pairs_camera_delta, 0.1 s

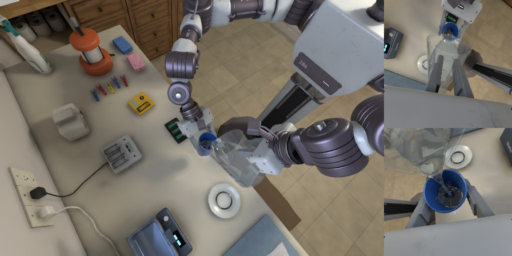R 60 70 668, 42 81 40, -77 55 -31, 63. L 137 55 506, -38 11 92, 65 -67 35, 22. Camera 760, 7 -41 -91

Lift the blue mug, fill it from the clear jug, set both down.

R: position x=+0 y=-1 z=+0 grip=-14 | L: position x=-2 y=-2 z=-2 rotation rx=-0.6 ry=+0.7 rz=-0.3 grip=-21
